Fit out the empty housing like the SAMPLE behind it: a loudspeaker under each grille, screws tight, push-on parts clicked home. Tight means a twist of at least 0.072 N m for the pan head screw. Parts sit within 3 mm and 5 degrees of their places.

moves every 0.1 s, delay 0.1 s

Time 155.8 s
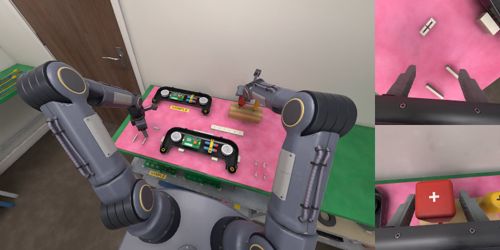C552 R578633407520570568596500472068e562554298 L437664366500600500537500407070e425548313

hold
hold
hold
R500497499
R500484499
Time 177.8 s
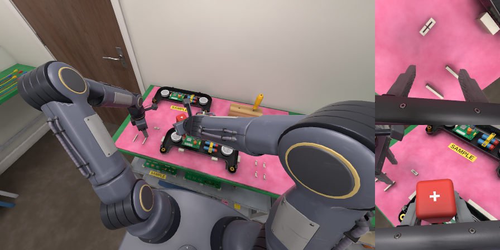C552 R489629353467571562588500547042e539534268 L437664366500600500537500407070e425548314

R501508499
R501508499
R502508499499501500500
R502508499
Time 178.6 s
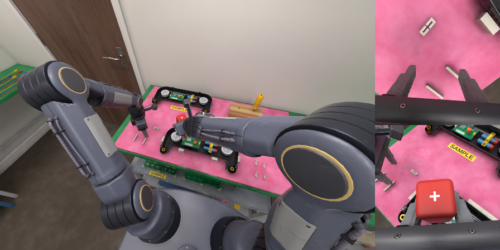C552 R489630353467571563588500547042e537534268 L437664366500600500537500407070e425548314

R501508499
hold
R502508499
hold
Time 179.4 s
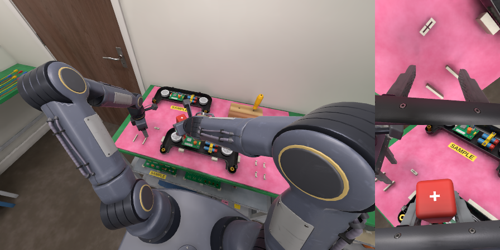C552 R489630353467571562588499547042e537534268 L437664366500600500537500407070e425548314

hold
hold
hold
hold
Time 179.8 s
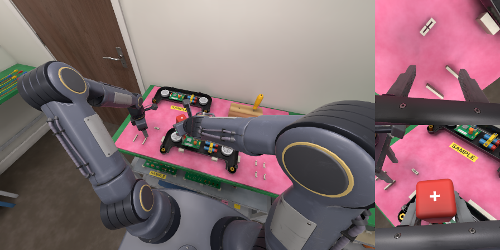C552 R489630353466571562587499549042e538534268 L437664366500600500537500407070e425548314

R501504499499499500500
R500501498499495500500
R500499498500493500500
R500497498500494500500e527503514
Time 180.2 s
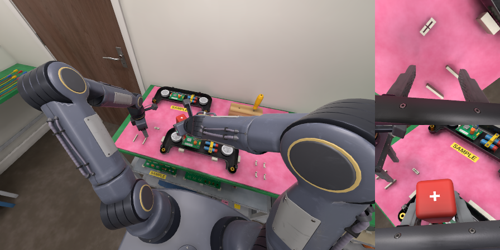C552 R489630353465571561586499551042e542535270 L437664366500600500537500407070e425548314

R501491498500497500500
R502486498
R507487496
R514490495500502501500
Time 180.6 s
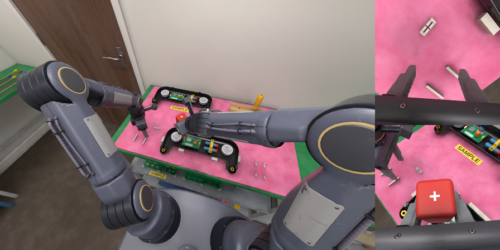C552 R489627352461571559583499556042e552536273 L437664366500600500537500407070e425548313

R525491492500504501500
R533491490500505500500
R536494489500505500500
R531498490500504501500
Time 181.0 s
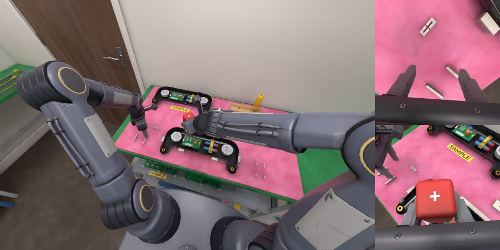C552 R499623350464571560586500552042e561534267 L437664366500600500537500407070e425548314

R523503493500503501500
R514507495500502500500
R506509497
R502508498500501500500
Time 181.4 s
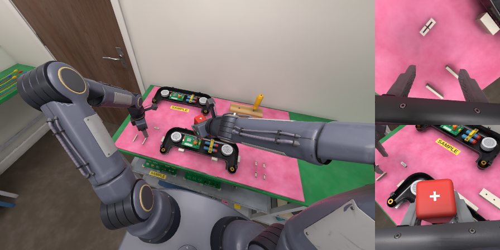C552 R509625347466571562588501548042e563532262 L437664366500600500537500407070e425548314

hold
hold
hold
hold
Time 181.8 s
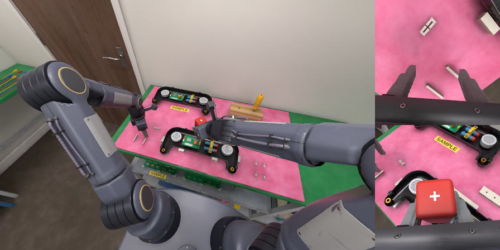C552 R509627347467571562588501547042e558531262 L437664366500600500537500407070e425548314

R500505498
R501508498e463498495
R500507498e463499494
R501507498
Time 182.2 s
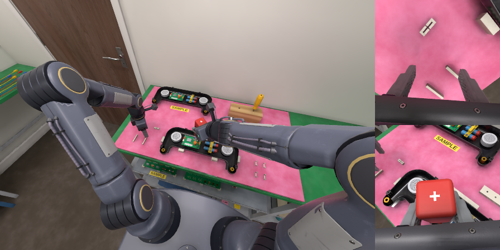C552 R509629347467571562588500547042e551531261 L437664366500600500537500407070e425548314

R501507499500501500500
hold
R501508500499500500500
hold
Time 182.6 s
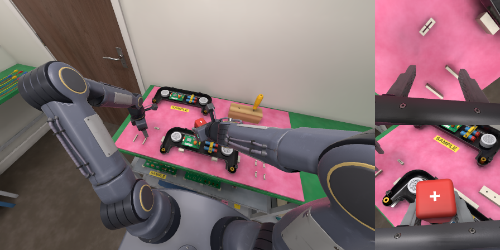C552 R509629347467570563588499547042e545531259 L437664366500600500537500407070e425549314

hold
hold
R501508500
hold
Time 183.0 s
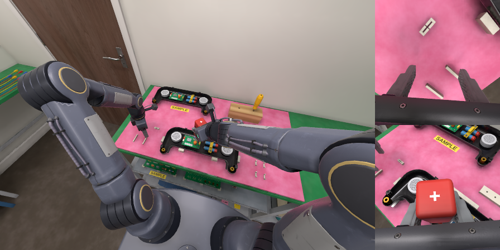C552 R509629347467570563588499547042e545531260 L437664366500600500537500407070e425548314

hold
R502508500
hold
R501508500
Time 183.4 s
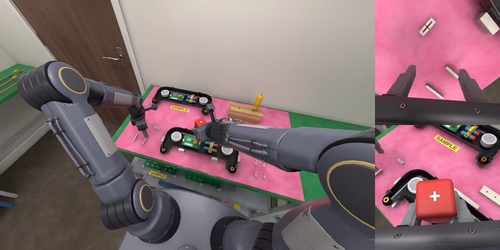C552 R509629347467570563588500547042e545531260 L437664366500600500537500407070e425548314

R501508500
hold
R502508500
hold
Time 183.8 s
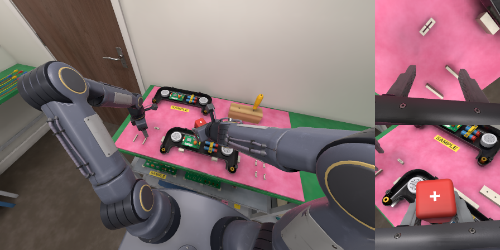C552 R509630347467570563588499547042e544531260 L437664366500600500537500407070e425548314

hold
R501508500
hold
R501508500
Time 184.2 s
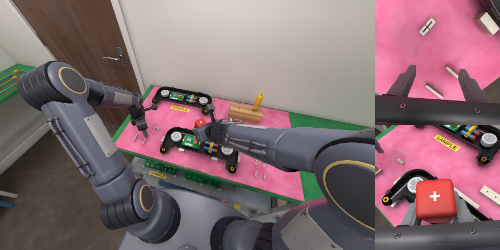C552 R509630347467570563588499547042e544531260 L437664366500600500537500407070e425548314

hold
R502508500
hold
hold
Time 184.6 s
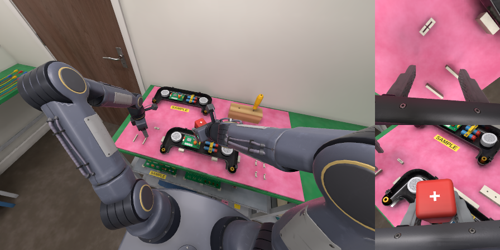C552 R509630347467570563588500547042e544531260 L437664366500600500537500407070e425548314

R501508500
hold
hold
hold
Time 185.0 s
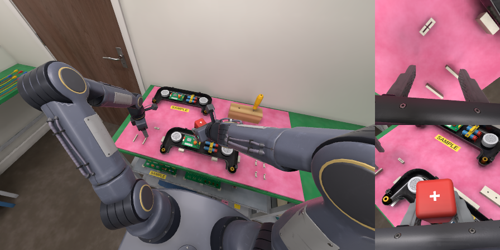C552 R509630347466570563588499548042e543531260 L437664366500600500537500407070e425548314

hold
hold
hold
R501503499500499500500
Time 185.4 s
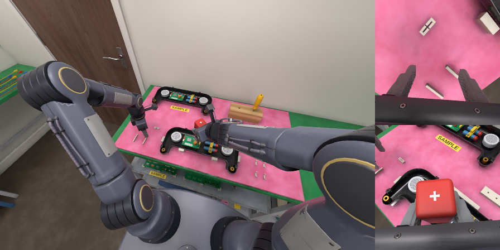C552 R509630347466570562587499549042e544531260 L437664366500600500537500407070e425548314

R500500499500495500500
R500499499500493500500
R500497498500493500500
R500491498
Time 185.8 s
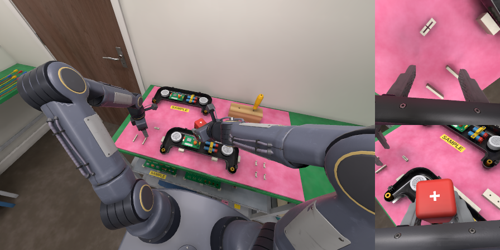C552 R509630346461570559583499555042e548531261 L437664366500600500537500407070e425548314

R500486497
R499490491
R496495482
R493497472501502501500
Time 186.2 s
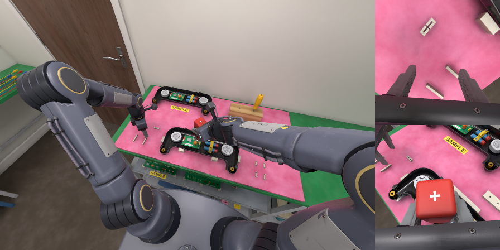C552 R508627344460571559582499557042e550530258 L437664366500600500537500407070e425548314

R491497464e508496477
R491498459500502500500e493495468
R490497457500502500500
R495496458500502500500
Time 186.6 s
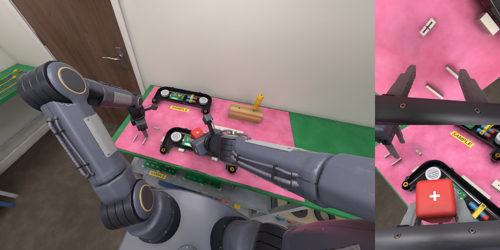C552 R504626329462570560584499555042e552528247 L437664366500600500537500407070e425548314

R502495460500502500500
R510495471500502500500
R517496495500502500500
R522497516499502500500
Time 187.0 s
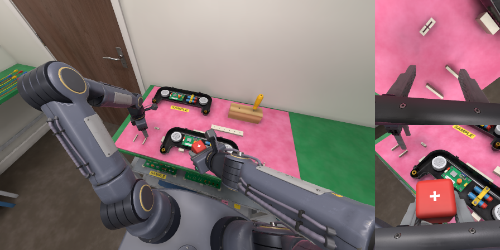C552 R506624315464570561585499552042e555528232 L437664366500600500537500407070e425548314

R523497524
R522496524500502501500
R520496523
R518497523501502500500e511503515
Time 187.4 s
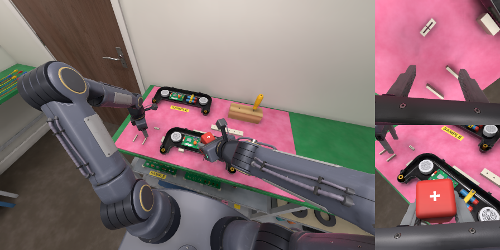C552 R515623325465571561587500550042e566529239 L437664366500600500537500407070e425548314

R519497525e509503516
R519497526500501500500e512504518
R516498521500501500500e511505516
R511499514500501500500
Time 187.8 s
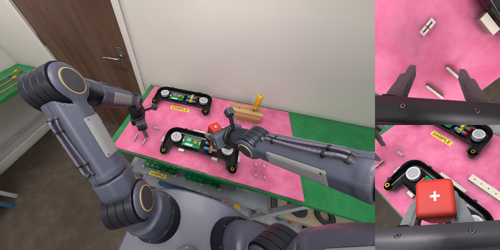C552 R523622336466571562588500548042e571531246 L437664366500600500537500407070e425548314

R506502506
R502505501
hold
R500501498
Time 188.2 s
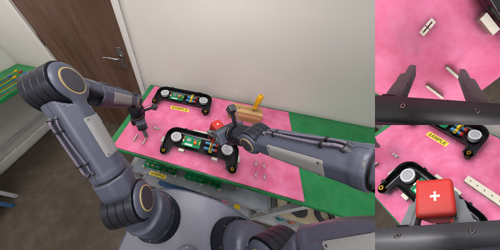C552 R525624339467571562588500547042e573532250 L437664366500600500537500407070e425548314

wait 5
R500499499
hold
hold
hold
R501502498500501500500
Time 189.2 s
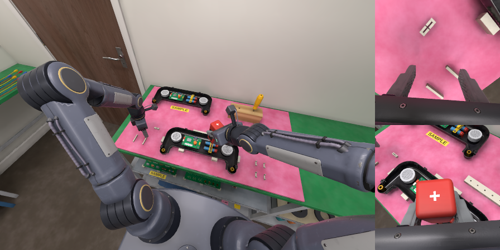C552 R524624339467571562588500547042e572531251 L437664366500600500537500407070e425548314

R501506498
R500507498500501500500
R500507498
R501507498
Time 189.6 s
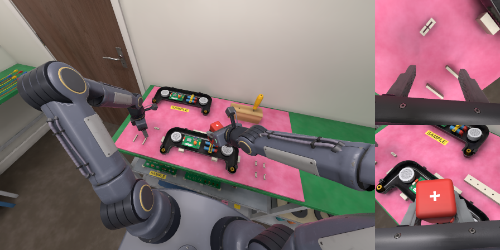C552 R525626339467571563589500546042e570531252 L437664366500600500537500407070e425548314

hold
R501508499
hold
hold
